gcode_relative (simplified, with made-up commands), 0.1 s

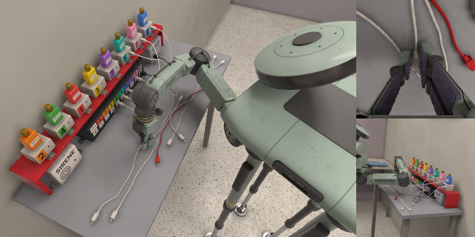R 478 280 21, -1 16 -99, -100 -8 0, 13. Base. Camera -11 538 894, 45 -40 -80, -67 -74 0

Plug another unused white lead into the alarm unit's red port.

G91 G1 X0.0 Y-0.1 Z4.0 A0.0 B0.0 C-0.3 S0.0
